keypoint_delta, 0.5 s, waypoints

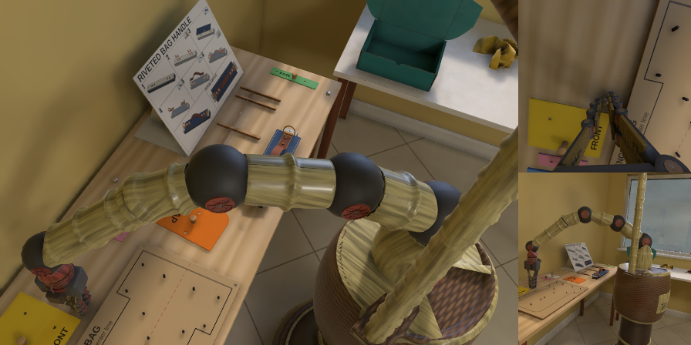R -361 1150 414, 0 100 0, 99 0 -13, 12. Base. Camera 1172, 5 81 58, 100 -7 0

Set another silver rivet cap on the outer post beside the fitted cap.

R540451533505499500494499499 B500500500
